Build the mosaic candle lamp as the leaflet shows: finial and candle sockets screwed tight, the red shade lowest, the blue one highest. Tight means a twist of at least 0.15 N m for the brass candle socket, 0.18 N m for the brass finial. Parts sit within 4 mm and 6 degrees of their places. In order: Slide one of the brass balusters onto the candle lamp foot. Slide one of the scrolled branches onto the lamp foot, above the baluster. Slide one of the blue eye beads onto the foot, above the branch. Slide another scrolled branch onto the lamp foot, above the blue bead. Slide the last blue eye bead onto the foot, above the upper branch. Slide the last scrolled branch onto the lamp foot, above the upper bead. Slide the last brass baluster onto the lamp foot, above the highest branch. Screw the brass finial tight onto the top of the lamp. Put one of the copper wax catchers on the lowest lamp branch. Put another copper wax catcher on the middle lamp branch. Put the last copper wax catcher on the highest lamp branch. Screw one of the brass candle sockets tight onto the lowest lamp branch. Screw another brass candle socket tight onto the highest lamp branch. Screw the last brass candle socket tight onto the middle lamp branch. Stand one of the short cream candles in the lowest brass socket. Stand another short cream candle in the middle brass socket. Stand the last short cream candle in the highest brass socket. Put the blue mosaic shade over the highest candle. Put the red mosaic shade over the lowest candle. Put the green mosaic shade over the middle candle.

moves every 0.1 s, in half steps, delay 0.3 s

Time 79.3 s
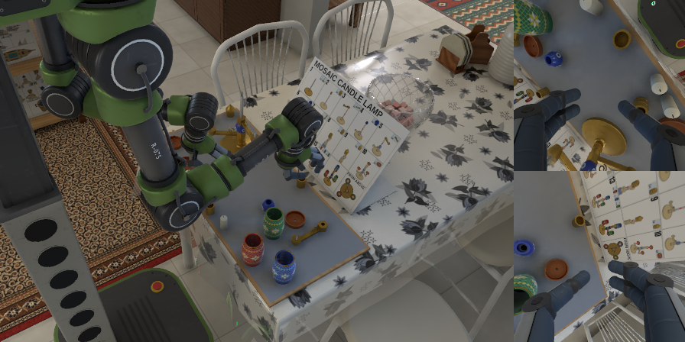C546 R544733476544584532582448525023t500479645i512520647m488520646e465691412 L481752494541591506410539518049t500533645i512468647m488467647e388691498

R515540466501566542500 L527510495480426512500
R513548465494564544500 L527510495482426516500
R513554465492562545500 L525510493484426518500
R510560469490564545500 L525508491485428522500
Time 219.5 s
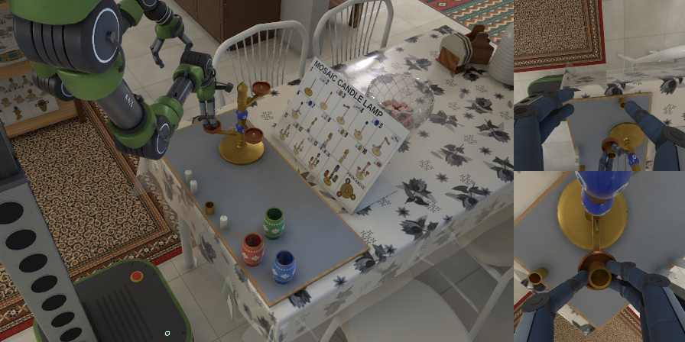C546 R473750546513598488500488401021t500479645i512518647m488515647e443683452 L439725591500600500592500538066t500542646i512459646m488459647e377691513

R502498496502362500500i500505499
R501498496502360502500i500504500
R501498496500362502500i500501500
R502498496500362502500
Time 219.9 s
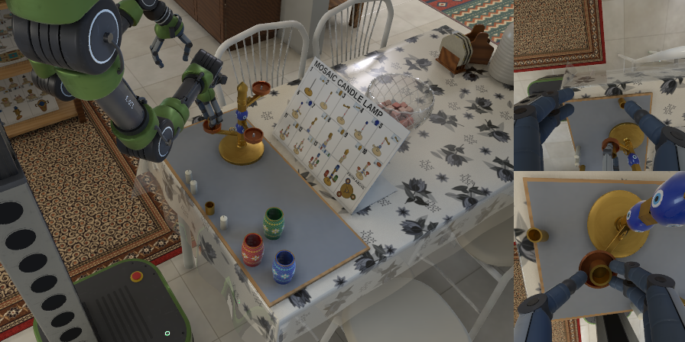C546 R472749546519598500567487427029t500475645i512522647m488521647e446684451 L439725591500600500592500538066t500542646i512459646m488459647e377691513

R503498494500362500500m500501500
R505498495498362500500
R503498494498362500500t500500501
R504496497498362500500
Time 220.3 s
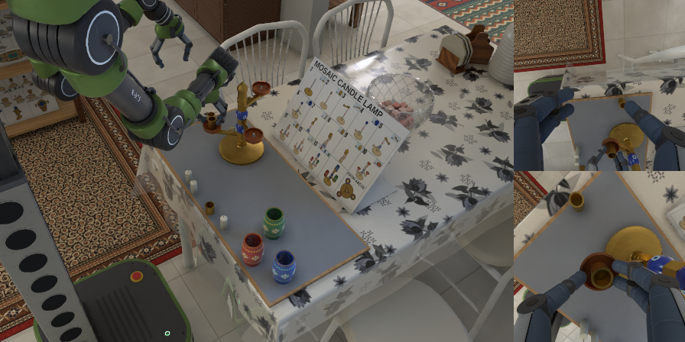C546 R473749546512598515599487502033t500475645i512525646m488524647e451680457 L439725591500600500592500538066t500542646i512459646m488459647e377691513

R502496496498362500500
R502496496498362500500
R502498496498362498500
R502498498498360498500
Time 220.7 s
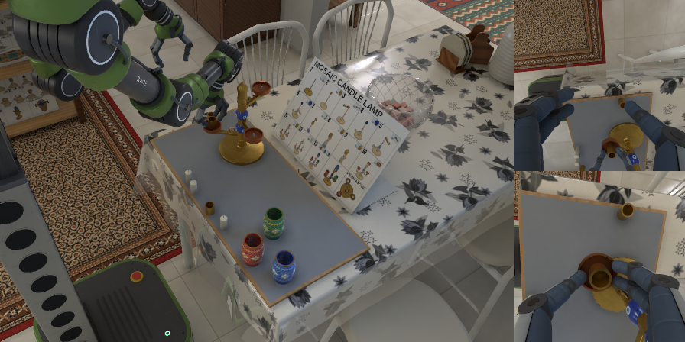C546 R473749545497598520564487576033t500474646i512525646m488525647e455672468 L439725591500600500592500538066t500542646i512459646m488459647e377691513

R502496500498360498500
R502496500498360498500
R500498500500362498500
R500500500500362498500
